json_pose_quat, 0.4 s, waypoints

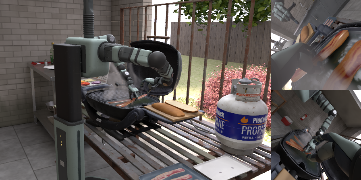R 328 -229 383, 6 57 -82, 8 82 57, 43, tips 12 11 104, 20 67 105, 6 68 105, -8 34 56. L 384 -79 263, 0 -13 -99, 12 98 -13, 19, tips 14 -17 90, 14 -60 92, 5 -37 54, -8 -35 49. Base. Camera -898 -1306 772, 71 67 -24, 69 -72 2
{"right": {"position": [0.328, -0.229, 0.383], "rotation": [0.016, 0.045, 0.953, 0.300], "gripper": 0.043, "thumb": [0.012, 0.011, 0.104], "index": [0.020, 0.067, 0.105], "middle": [0.006, 0.068, 0.105], "ring": [-0.008, 0.034, 0.056]}, "left": {"position": [0.384, -0.079, 0.263], "rotation": [0.004, 0.062, 0.996, -0.065], "gripper": 0.019, "thumb": [0.014, -0.017, 0.090], "index": [0.014, -0.060, 0.092], "middle": [0.005, -0.037, 0.054], "ring": [-0.008, -0.035, 0.049]}, "base": [0.000, 0.000, 0.000]}

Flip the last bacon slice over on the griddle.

{"right": {"position": [0.328, -0.228, 0.383], "gripper": 0.044, "index": [0.020, 0.068, 0.105]}, "left": {"position": [0.387, -0.079, 0.278], "rotation": [-0.001, 0.060, 0.976, -0.209], "gripper": 0.004, "thumb": [0.014, -0.021, 0.089], "index": [0.015, -0.056, 0.090], "middle": [0.005, -0.038, 0.054], "ring": [-0.008, -0.036, 0.048]}}
